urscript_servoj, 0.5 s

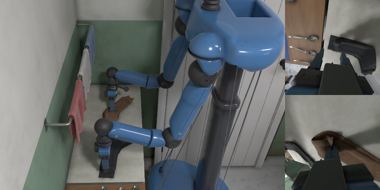R joints 14 7 90 26 -100 -6, 473 -217 805, 3 44 -90, -7 -89 -44, 4. L joints 5 9 105 0 -114 -5, 479 248 884, 0 0 -100, 0 -100 0, 55. Torso joints 698. Base. Camera 364 1187 2014, -4 -79 -62, -100 4 2
servoj([0.2525, 0.1155, 1.5682, 0.4577, -1.7494, -0.1061]) # right
rq_move(245) # right
servoj([0.0805, 0.1655, 1.8302, 0.0007, -1.9964, -0.0850]) # left
rq_move(106) # left
set_torso([0.698])
set_base([0.000, 0.000, 0.0000])

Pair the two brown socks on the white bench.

servoj([0.2762, 0.1205, 1.6115, 0.4382, -1.8032, -0.1098]) # right
rq_move(191) # right
set_base([0.000, 0.000, -0.0002])
